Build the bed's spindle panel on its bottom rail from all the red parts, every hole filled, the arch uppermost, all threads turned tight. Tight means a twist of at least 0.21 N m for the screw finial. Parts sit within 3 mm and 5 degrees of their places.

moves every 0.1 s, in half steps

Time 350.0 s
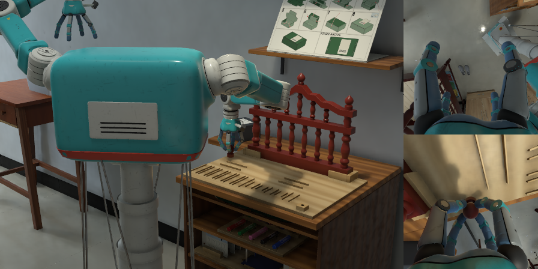C517 R526669760499600501404499529026t500481622i519500622m500520623r480500622e560601696 L384557754500600500599500487126t500573623i573500623m500427623r427500623e335537710

R501450498
R501450498
R501460498
R501474498
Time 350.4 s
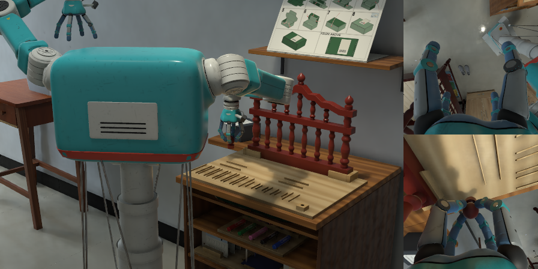C517 R526659760499600501404499529026t500481622i519500622m500520623r480500622e562597696 L384557754500600500599500487126t500573623i573500623m500427623r427500623e335537710

R501486498
hold
hold
R498498499
R500486500500496500500
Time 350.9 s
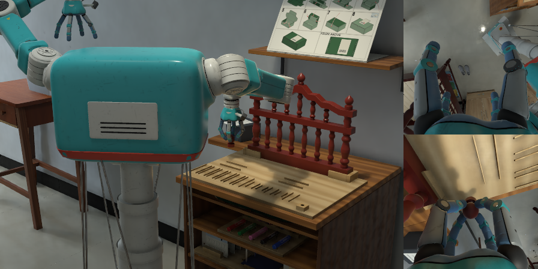C517 R526659760499600501404499529026t500481622i519500622m500520623r480500622e562597696 L384557754500600500599500487126t500573623i573500623m500427623r427500623e335537710

R506466500502490501500
R512442503502482501500
R513422505500474500500
R515410506500468500500
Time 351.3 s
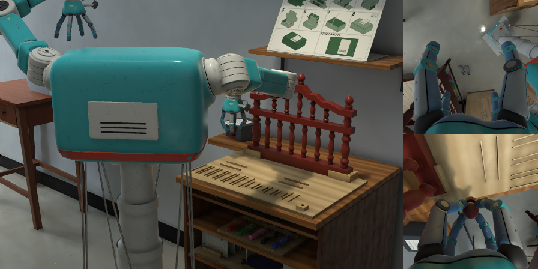C517 R528648761499600502401499517026t500481622i519500622m500520623r480500622e565591697 L384557754500600500599500487126t500573623i573500623m500427623r427500623e335537710

R517404505500466500500
R519402506500466500500
R519400506501466498500
R517400507501466498500
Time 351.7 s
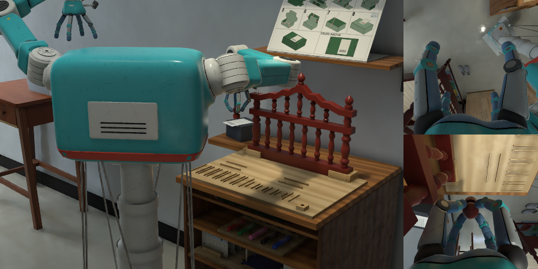C517 R532630762499600502400499494026t500481622i519500622m500520623r480500622e567581697 L384557754500600500599500487126t500573623i573500623m500427623r427500623e335537710

R518402508500466500500
R521406507500466500500
R525410508500466500500e497446503 Le500500500
R531418513500466500500
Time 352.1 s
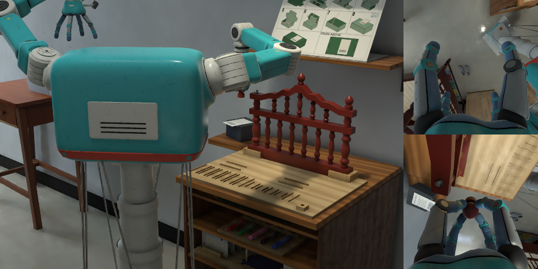C517 R537607764499600502406500466026t500481622i519500622m500520623r480500622e566570698 L384557754500600500599500487126t500573623i573500623m500427623r427500623e335537710

R539428516501466498500
R548450520501466498500
R561476525500470500500
R555498523500476500500
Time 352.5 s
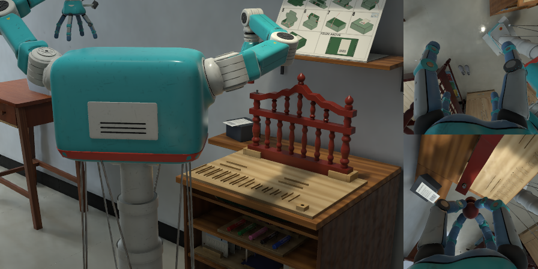C517 R545597768499600502416500446026t500481622i519500622m500520623r480500622e564563700 L384557754500600500599500487126t500573623i573500623m500427623r427500623e335537710

R534514512501486498500
R514514504503494499500m499487494
R504508500m499487494
Rm499487494
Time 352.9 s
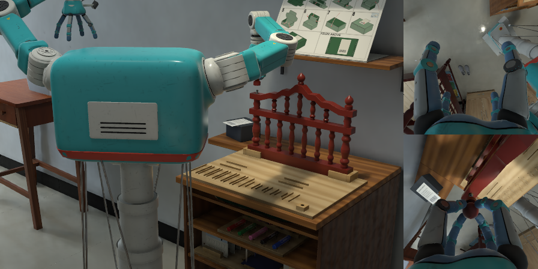C517 R552600771499600502421501438026t500481622i519500622m500520623r480500622e564564700 L384557754500600500599500487126t500573623i573500623m500427623r427500623e335537710

Rm499487494
hold
Rm499487494
Rm499487494
Rm499487494
Rm499487494
Rm499487494
Rm499487494
Rm499487494
Rm499487494
R502502496498500499500m499487494
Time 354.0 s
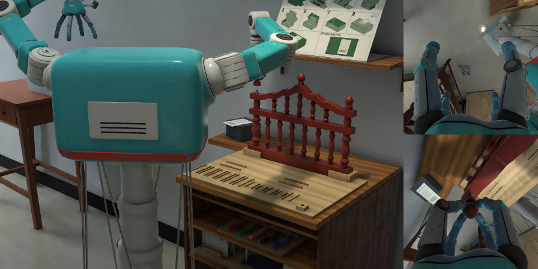C517 R552600771499600502421501438026t500481622i519500622m500520623r480500622e564564700 L384557754500600500599500487126t500573623i573500623m500427623r427500623e335537710

R501506498m499487494
R501508498m498487494
R501508498498500499500m498487494
R501508498m498487494
